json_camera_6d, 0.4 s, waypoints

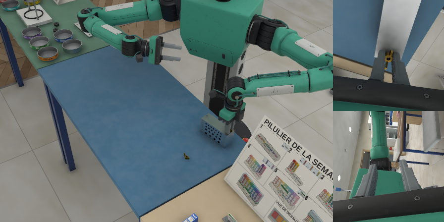R 49 -239 1585, 98 16 -15, -8 89 44, 38. L 253 73 1542, -1 74 67, 69 -48 54, 12. Camera 1187, 1 -74 -68
{"right": {"position": [0.049, -0.239, 1.585], "rotation": [-0.207, 0.420, -0.884, -0.081, 0.893, 0.443], "gripper": 0.038}, "left": {"position": [0.253, 0.073, 1.542], "rotation": [-0.720, -0.472, 0.509, 0.694, -0.480, 0.536], "gripper": 0.012}}

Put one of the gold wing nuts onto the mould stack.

{"right": {"position": [0.049, -0.238, 1.584], "rotation": [-0.207, 0.418, -0.884, -0.081, 0.894, 0.442], "gripper": 0.038}, "left": {"position": [0.252, 0.073, 1.543], "rotation": [-0.006, -0.675, 0.738, 1.000, 0.003, 0.011], "gripper": 0.000}}
